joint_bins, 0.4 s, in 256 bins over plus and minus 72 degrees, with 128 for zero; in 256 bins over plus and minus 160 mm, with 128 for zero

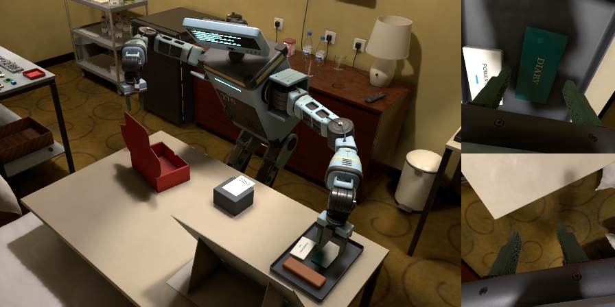R joints 145 62 -112 114 -78 87 -35, 456 -318 182, 1 0 -100, 100 -10 1, 50. L joints 116 83 -104 52 100 -78 -25, 378 760 51, 1 -1 -100, -12 99 -1, 73. Torso joints 397. Base. Camera 1335 1268 1109, -57 -60 -56, -74 67 3

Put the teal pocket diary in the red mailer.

128 128 128 128 128 128 128 115 119 125 126 124 135 136 126 169 128 128 128 128
